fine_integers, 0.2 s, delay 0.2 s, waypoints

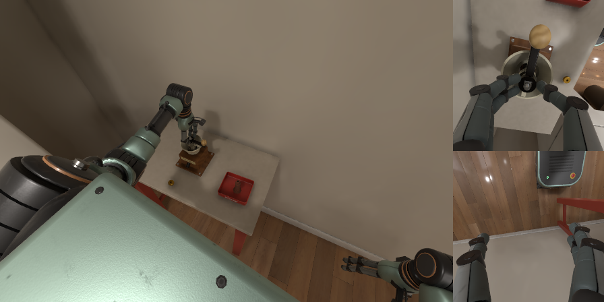R 365 -312 168, 0 0 -100, 0 100 0, 126, tips 0 -75 146, 12 74 147, -12 74 147. L 503 469 184, 0 0 -100, -97 -26 0, 26, tips 0 22 145, 12 -20 146, -12 -22 146. Base. Head 32 54. Camera 116 39 848, 50 31 -81, 52 -85 0
36539,-31198,16847,-2,-31393,-8,12610,0,-7488,14559,1151,7362,14674,-1151,7362,14674,50344,46860,18427,-24914,19108,-34,2585,0,2181,14538,1152,-2027,14610,-1151,-2202,14635,0,0,0,5503,9398

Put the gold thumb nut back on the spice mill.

36519,-31211,16864,0,-31407,-12,12610,0,-7487,14560,1152,7360,14675,-1151,7360,14675,48116,46666,22427,-25697,18058,-25,3592,0,2727,14533,1151,-2574,14609,-1152,-2573,14636,10,31,-9,5486,9404
